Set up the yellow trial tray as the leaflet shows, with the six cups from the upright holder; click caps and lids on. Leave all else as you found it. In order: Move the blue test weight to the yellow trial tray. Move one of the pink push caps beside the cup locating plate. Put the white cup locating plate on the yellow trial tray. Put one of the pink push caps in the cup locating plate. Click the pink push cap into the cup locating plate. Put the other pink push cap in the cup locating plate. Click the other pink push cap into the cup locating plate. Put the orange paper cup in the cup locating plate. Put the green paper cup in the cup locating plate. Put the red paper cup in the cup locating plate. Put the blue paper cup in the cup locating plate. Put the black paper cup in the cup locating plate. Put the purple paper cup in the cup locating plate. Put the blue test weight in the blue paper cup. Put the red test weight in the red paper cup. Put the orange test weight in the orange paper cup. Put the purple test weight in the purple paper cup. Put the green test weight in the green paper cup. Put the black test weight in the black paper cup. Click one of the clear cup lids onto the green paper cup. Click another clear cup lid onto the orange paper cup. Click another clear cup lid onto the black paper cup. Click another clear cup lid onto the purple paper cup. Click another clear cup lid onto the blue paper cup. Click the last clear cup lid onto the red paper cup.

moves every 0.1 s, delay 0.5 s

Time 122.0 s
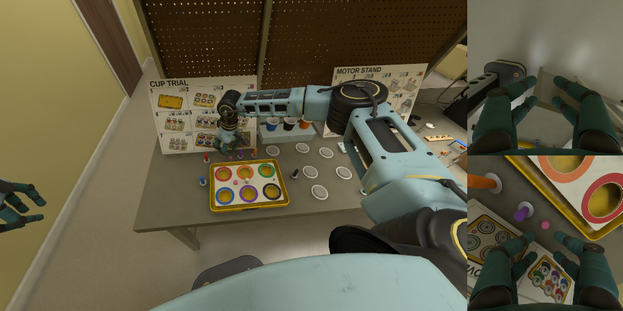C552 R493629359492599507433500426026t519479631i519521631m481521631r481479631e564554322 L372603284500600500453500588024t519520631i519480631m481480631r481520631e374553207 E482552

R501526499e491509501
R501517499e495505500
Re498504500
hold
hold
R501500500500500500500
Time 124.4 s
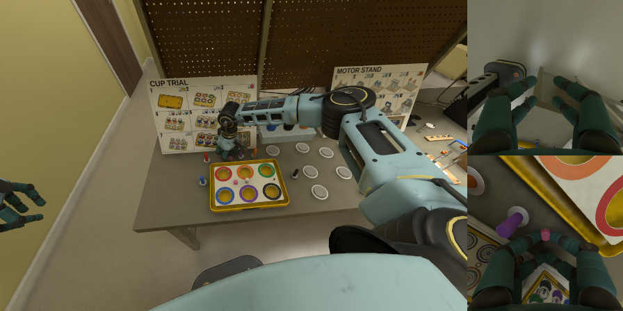C552 R493638358492599507433500426010t519488630i519514631m481507628r481495628e562557322 L372603284500600500453500588024t519520631i519480631m481480631r481520631e374553207 E482552

R538469471500490500500t500503499i500495498m500501500r500499500
R546486465499489500500t500502500i500496499m500502501r500498501
R549499463499488500500t500503499i500495498m500501500r500499500
R550509462499488499500t500504499i500494498m500499500r500501500e548502475
R549513462499489499500t500503499i500495499m500500499r500500499
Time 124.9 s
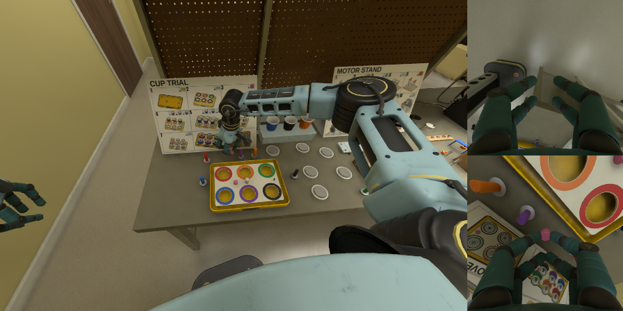C552 R495625356492599507437500423011t519487631i519514631m481507629r481494629e568551321 L372603284500600500453500588024t519520631i519480631m481480631r481520631e374553207 E482552

R548515462499490499500r500499500
R546515464499491499500i500496498m500501500
R539513469499493499500i500496498
R530510476499495500500i500495498m500500501r500501500
R517506486t500504499i500493498m500498500r500502500
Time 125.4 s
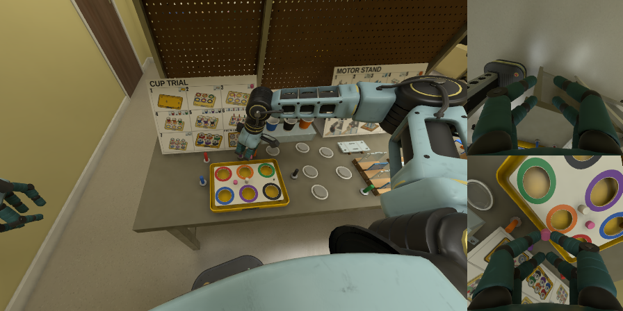C552 R514619342490599507451501413012t519487631i519515631m481509629r481493629e589548313 L372603284500600500453500588024t519520631i519480631m481480631r481520631e374553207 E482552

Rt500505498i500492497m500497499r500503499
R502500498499500499500i500492498
R501500499t500504499i500494498m500499500r500501500
Rt500503499i500495498m500501500r500499500
Ri500495499r500498501
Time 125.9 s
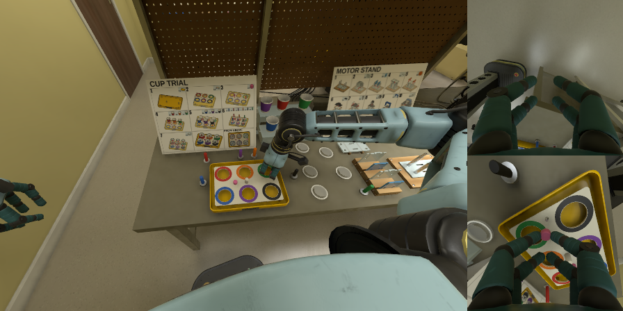C552 R532625328490599505462501408012t519487631i519515631m481509629r481492629e606552298 L372603284500600500453500588024t519520631i519480631m481480631r481520631e374553207 E482552

Rt500502500i500496499m500502501r500498501
Ri500497499r500498501
Rm500502501
Rt500502499i500497499r500498500
Ri500498499m500502500
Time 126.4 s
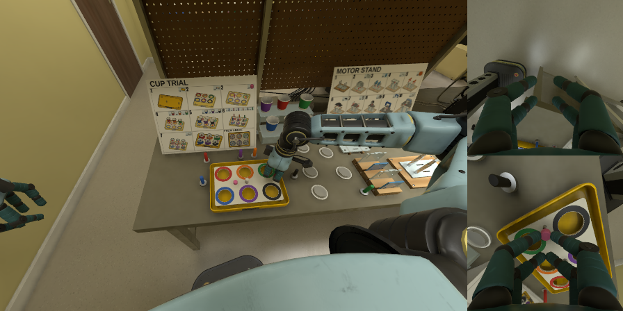C552 R534626327490599504462500407012t519487631i519515631m481508629r481493629e608552297 L372603284500600500453500588024t519520631i519480631m481480631r481520631e374553207 E482552

Rt500501499r500498500
Rr500499501
Rt500502499i500496499m500499500r500501500
Rt500505498i500492497m500495498r500505498
Rt500507498i500489497m500492498r500508497
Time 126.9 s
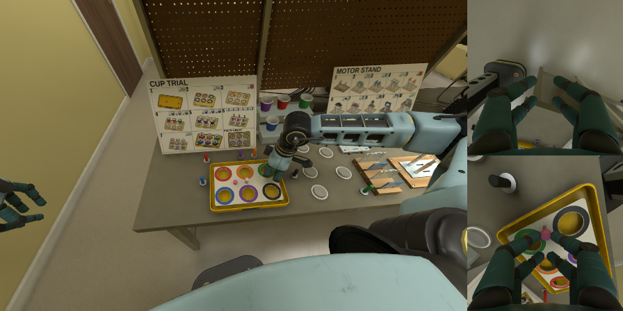C552 R534626327490599504462500407012t519487632i519515631m481510630r481491630e608552297 L372603284500600500453500588024t519520631i519480631m481480631r481520631e374553207 E482552

R501506500t500506498i500490497m500494498r500506498
R501512501i500491497
R501514501t500504499i500493498m500499500r500501500
R501511500t500503499i500495498m500501500r500499500
R500508500t500502500i500496499m500502501r500498501
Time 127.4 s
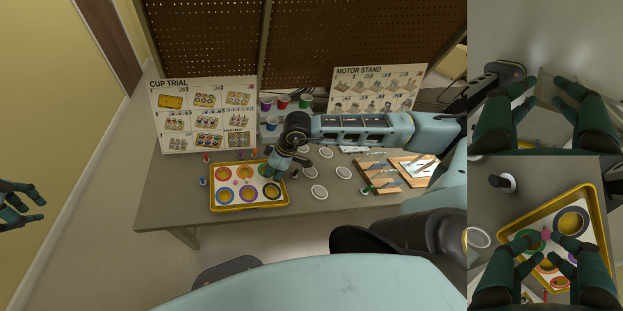C552 R534626327490599504462500407012t519487631i519515631m481510630r481491630e608552297 L372603284500600500453500588024t519520631i519480631m481480631r481520631e374553207 E482552

R500506499i500497499m500503501r500498501
R501504499t500502499r500498501
R501502499i500498499r500498501
Rt500502499m500502500
Rr500498500
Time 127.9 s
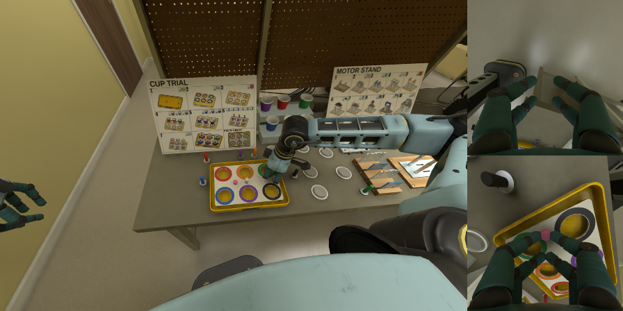C552 R534630327491599504462500407011t519487631i519515631m481508629r481493629e607553297 L372603284500600500453500588024t519520631i519480631m481480631r481520631e374553207 E482552

Rt500501500
Ri500498500r500499500
Rt500501500i500499500r500501500
Rt500499500i500501500r500500501
Rt500497500i500503500m500503500r500497500
Rt500495500i500506500m500505500r500495500
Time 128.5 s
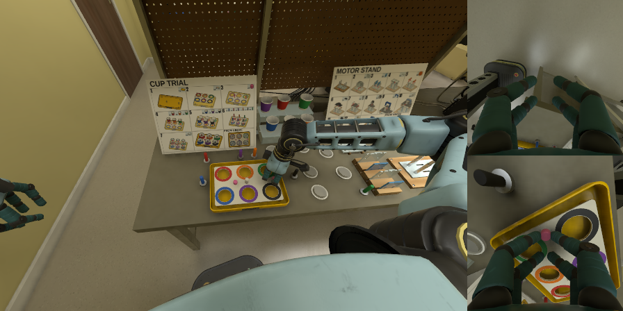C552 R534632327491599504462500407013t519486631i519516631m481512630r481490630e607554298 L372603284500600500453500588024t519520631i519480631m481480631r481520631e374553207 E482552

Rt500493500i500507500m500508501r500490500
Rt500495500i500503500
Rm500505501
hold
R500497499
R501494499r500499500
R501490501
R503488503
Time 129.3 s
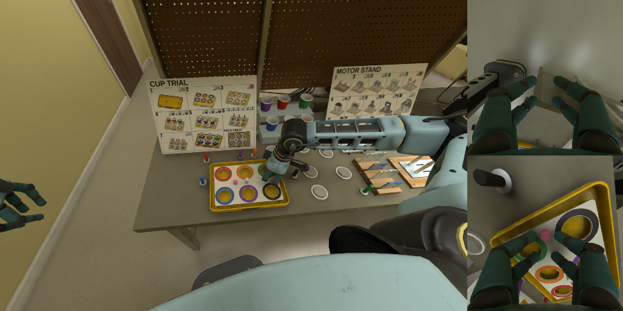C552 R534632327490599504462500407026t519479631i519522631m481518631r481482631e607554298 L372603284500600500453500588024t519520631i519480631m481480631r481520631e374553207 E482552

R504490508
R506494511
R505498511
R504502508
R502506504
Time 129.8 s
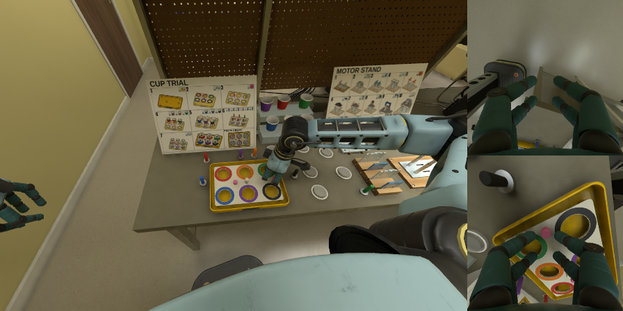C552 R534629327490599504462500407026t519479631i519521631m481521631r481479631e607553297 L372603284500600500453500588024t519520631i519480631m481480631r481520631e374553207 E482552

R501508501
R501508499
R501509499
hold
hold
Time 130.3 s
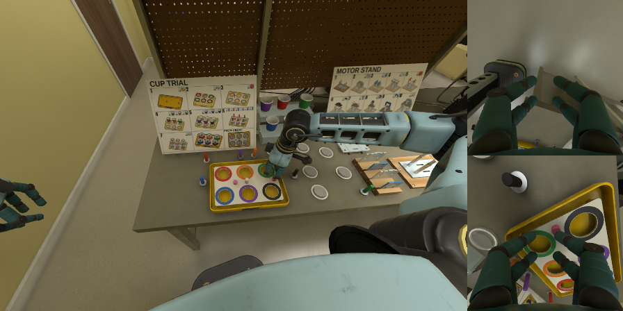C552 R535628332490599504462500407026t519479631i519521631m481521631r481479631e607553297 L372603284500600500453500588024t519520631i519480631m481480631r481520631e374553207 E482552

R501503501
R501498501
R500494499501500500500i500502503e501496500
R499492496500500499500e499495502
R497494490500500497500i500500501e496496504
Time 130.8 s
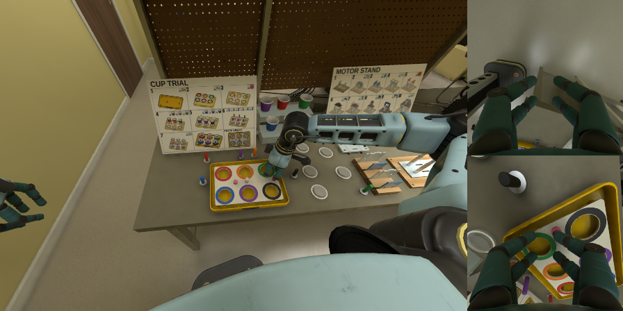C552 R536630332491600503462499407025t519479631i519520630m481521631r481479631e607553299 L372603284500600500453500588024t519520631i519480631m481480631r481520631e374553208 E482552

R495498487499500496500e494498506
R495504488499500495500i500499499e490499510
R496508491498500495500
R498510494498500496500
R499510497498500497500
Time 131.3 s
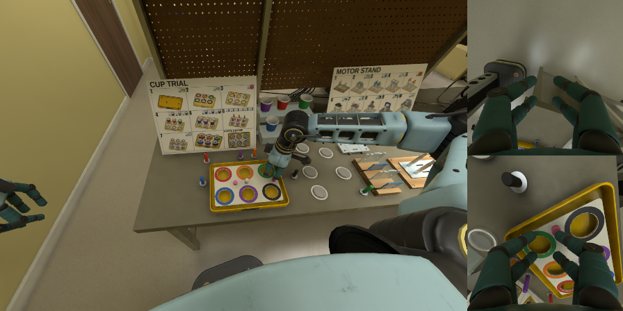C552 R535629331492600503462499407027t519479631i519522632m481521631r481479631e607553298 L372603284500600500453500588024t519520631i519480631m481480631r481520631e374553207 E482552

R500508498
R501505499
hold
hold
hold
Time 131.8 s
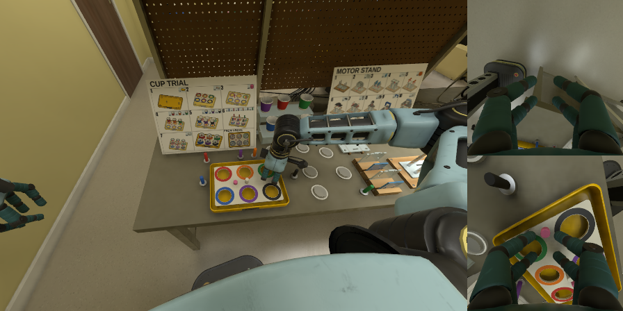C552 R534630327499600501462500407026t519479631i519521631m481521631r481479631e603552302 L372603284500600500453500588024t519520631i519480631m481480631r481520631e374553207 E482552

Rt500506500i500495500m500495500r500504500
hold
Rt500506500i500495500m500494500r500504501
Rt500504500i500495500m500495500r500504501
Rt500501500i500499500m500499500r500502500
Rt500504498i500495498m500495498r500505498
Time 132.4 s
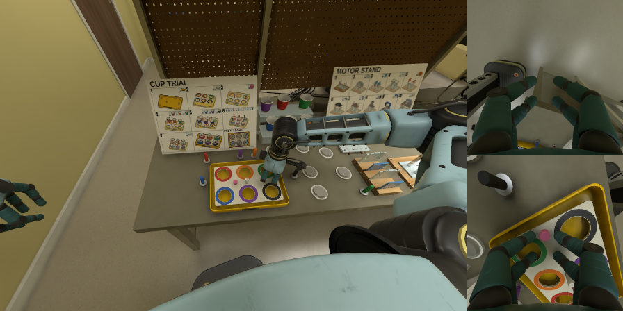C552 R534632327500600500462500407026t519479631i519521631m481520631r481479631e602553303 L372603284500600500453500588024t519520631i519480631m481480631r481520631e374553207 E482552

R500500499500500499500t500502500i500498500m500499500r500503500
R500502499499500496500t500502499i500498500r500502500
R499503500497500493500t500504499i500496499m500497499r500503499
R499503500496500491500t500507497i500490496m500492497r500508497
R499502500496500490500t500508497i500489495m500491496r500509496
R499501500496500489500t500507498i500491497m500495499r500505498
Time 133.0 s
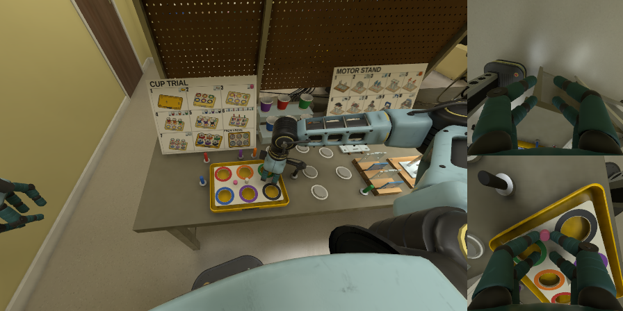C552 R534632327500600500462500407013t519485631i519515631m481514631r481485631e602553303 L372603284500600500453500588024t519520631i519480631m481480631r481520631e374553207 E482552

R499500500496500490500t500506498i500493497m500502501r500501499
R500500500497500493500m500504503
R500500499499500496500t500505498i500494498m500505503r500499500
R501501499t500504498i500495498
Rr500499501
